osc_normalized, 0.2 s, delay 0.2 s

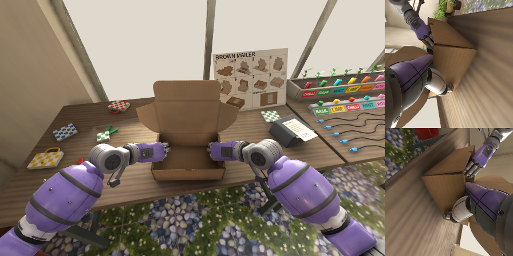R 531 -111 30, 70 -6 -71, 1 100 -8, 4, tips 16 39 123, 22 59 125, 3 58 124, -12 58 122. L 530 131 31, 70 3 -71, -4 100 0, 6, tips 14 -38 123, 21 -58 124, 4 -59 123, -13 -60 121. Base. Head -1 45. Camera 162 -1 531, 71 -1 -71, -1 -100 0

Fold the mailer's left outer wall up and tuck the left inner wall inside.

[0.075, 0.011, 0.008, 0.046, -0.004, 0.008, 1.00, -0.004, -0.070, 0.038, 0.004, 0.031, 0.012, -0.005, 0.013, 0.007, 0.000, 0.000, 0.000, 0.076, -0.007, 0.006, -0.011, 0.002, -0.018, 1.00, 0.000, 0.038, 0.015, 0.005, -0.006, 0.006, 0.000, 0.000, 0.000, 0.000, 0.000, 0.000, 0.000, 0.000, 0.000, 0.000, 0.000]
